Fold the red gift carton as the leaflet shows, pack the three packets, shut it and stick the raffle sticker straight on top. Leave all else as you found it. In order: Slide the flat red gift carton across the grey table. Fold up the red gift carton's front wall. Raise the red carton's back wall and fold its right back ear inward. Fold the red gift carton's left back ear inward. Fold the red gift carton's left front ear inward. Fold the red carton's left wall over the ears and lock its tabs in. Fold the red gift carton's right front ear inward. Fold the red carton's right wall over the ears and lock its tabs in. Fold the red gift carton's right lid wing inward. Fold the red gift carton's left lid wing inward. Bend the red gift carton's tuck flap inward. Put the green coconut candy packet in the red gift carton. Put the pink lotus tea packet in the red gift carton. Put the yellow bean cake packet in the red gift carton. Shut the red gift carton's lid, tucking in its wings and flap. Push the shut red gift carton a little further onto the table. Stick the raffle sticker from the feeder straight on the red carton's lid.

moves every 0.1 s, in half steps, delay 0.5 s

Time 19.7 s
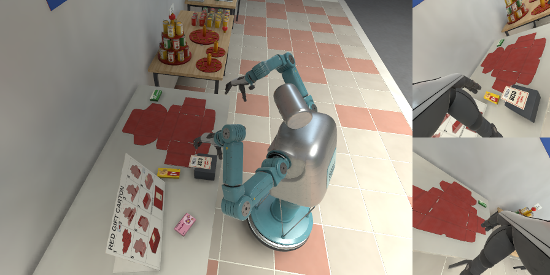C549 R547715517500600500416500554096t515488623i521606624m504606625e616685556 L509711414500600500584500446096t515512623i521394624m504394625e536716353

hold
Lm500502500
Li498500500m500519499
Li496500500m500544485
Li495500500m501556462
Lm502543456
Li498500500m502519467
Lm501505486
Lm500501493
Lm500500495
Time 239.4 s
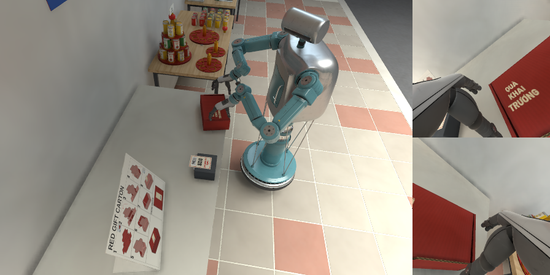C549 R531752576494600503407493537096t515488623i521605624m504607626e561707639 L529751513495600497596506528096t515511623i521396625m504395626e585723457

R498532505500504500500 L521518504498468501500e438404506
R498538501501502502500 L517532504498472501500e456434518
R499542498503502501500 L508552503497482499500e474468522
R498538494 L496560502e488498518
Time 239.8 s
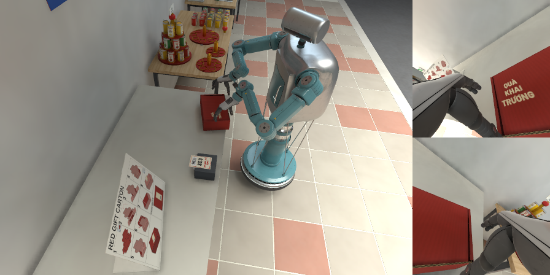C549 R531755580494600503412493548096t515488623i521605624m504607626e562710639 L534753516494600497586506551096t515512623i521395624m504395626e580721462

R490524491 L487550501e496512517
R484510492 L480534498e494510518
R478500490499500503500 L471520499492498497500
R474494489498504501500t501501501 L462512496490500498500
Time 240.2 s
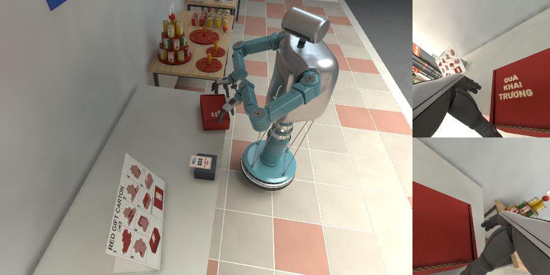C549 R531763581495600503414494550096t515488623i521605624m504607626e564713640 L537759517493600497575507565096t515512623i521394624m504394626e571706463

R467494488498506501500 L448508496490504498500
R465494489498506501500t501502501 L444508495488506498500t501499501
R469494489498506501500e490490482 L448508496488506498500
R474492489499506503500e491488484 L455508497488504498500
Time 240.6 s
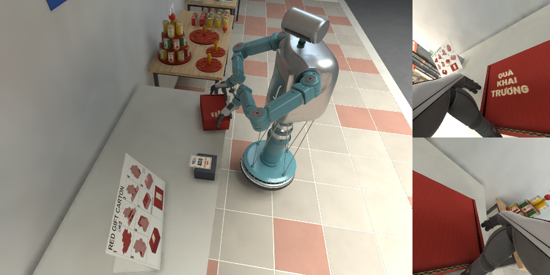C549 R528767581495600505414493551096t514487622i521605624m504607626e564714638 L534765517493600500576505565096t515513623i521394624m504394626e571707463

R478492490497504503500 L464508498488502498500t501499501
R489482489496502502500 L478498500
R506462493 L501478502488498498500t501498501
R517438493 L513454501e488476507
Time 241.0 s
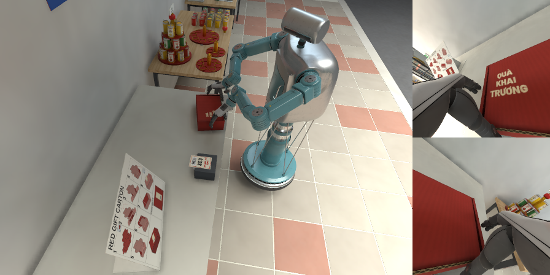C549 R521767580495600505417494556096t515488623i521605624m504607626e562714634 L524765516494600501579505561096t515513623i521394624m504394626e570705463

R517416493 L515432500t500499500e484466509
R510416492t500499500e480452504 L509432501t500501500e485466511
R503442492e481456501 L504460500
R501470493e489472500 L501486502
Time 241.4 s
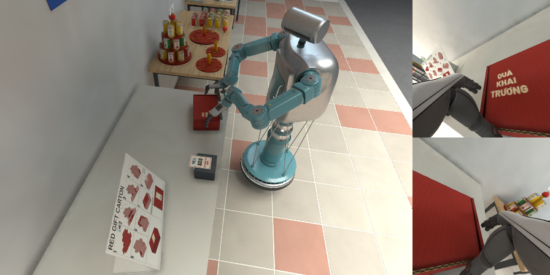C549 R519763580495600505419493559096t515489623i521605624m504607626e561712633 L520761515494600501581505558096t516512623i521394624m504394626e570703462

hold
hold
hold
hold
